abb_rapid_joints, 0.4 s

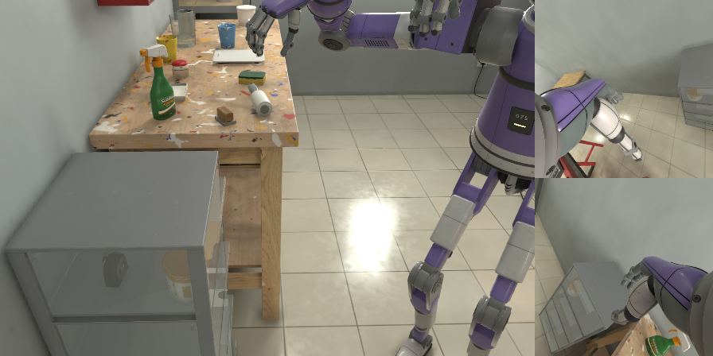R joints 37 78 29 122 64 -95 28, 427 -442 513, 17 -17 -97, 96 -20 21, 54, tips 15 12 124, 21 81 126, 4 82 125, -12 82 122. L joints 139 4 -60 80 70 -115 68, 481 -64 644, 0 0 -100, -100 0 0, 96, tips 15 12 123, 21 -106 124, 4 -106 125, -13 -107 122. Torso joints 436. Camera 1116 205 780, -61 -58 -54, -69 72 0
T_ROB_R: MoveAbsJ [36.9,77.7,29.3,122.2,64.0,-95.4,28.3], vmax, fine, tool0;
T_ROB_R: g_MoveTo 53.8;
T_ROB_R: Set_thumb [15.1,12.5,124.5];
T_ROB_R: Set_index [21.0,80.9,125.6];
T_ROB_R: Set_middle [4.0,81.6,125.4];
T_ROB_R: Set_ring [-12.5,81.5,121.7];
T_ROB_L: MoveAbsJ [138.8,3.6,-60.0,79.7,69.7,-114.9,68.0], vmax, fine, tool0;
T_ROB_L: g_MoveTo 96.0;
T_ROB_L: Set_thumb [15.1,12.0,123.1];
T_ROB_L: Set_index [21.1,-105.7,124.2];
T_ROB_L: Set_middle [4.0,-106.2,125.3];
T_ROB_L: Set_ring [-12.5,-106.9,121.6];
Set_torso [436.4];

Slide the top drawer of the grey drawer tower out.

T_ROB_R: MoveAbsJ [26.8,67.0,18.5,132.6,28.2,-85.8,42.5], vmax, fine, tool0;
T_ROB_R: g_MoveTo 33.9;
T_ROB_R: Set_thumb [15.1,18.8,124.5];
T_ROB_R: Set_index [21.0,72.9,125.7];
T_ROB_R: Set_middle [4.0,73.4,125.4];
T_ROB_R: Set_ring [-12.5,73.9,121.7];
